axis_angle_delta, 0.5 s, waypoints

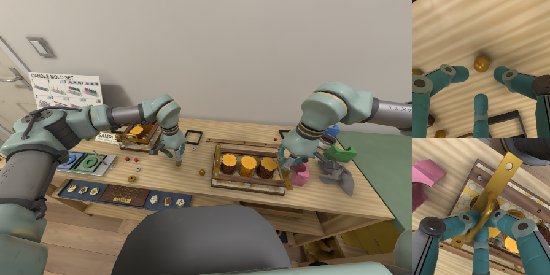R 358 -298 143, -1 0 -100, 19 98 -1, 0, tips 0 -10 146, 6 3 146, -6 3 146. L 477 97 69, 0 0 -100, 14 99 0, 34, tips 0 25 147, 22 -12 147, -22 -13 147. Base. Head -4 45. Camera 107 -7 548, 70 -5 -71, -6 -100 0

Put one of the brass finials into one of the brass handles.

right position: 1.3 -1.0 -0.7; rotation: -0.49 -0.87 0.02 1.1; thumb: 0.0 0.6 -0.3; index: -0.7 -0.4 -0.4; middle: 0.7 -0.3 -0.4
left position: 0.0 0.0 -1.2; gripper: 3.4; thumb: 0.0 0.0 0.0; index: 0.0 0.0 0.0; middle: 0.0 0.0 0.0
base: 0.0 0.0 0.0
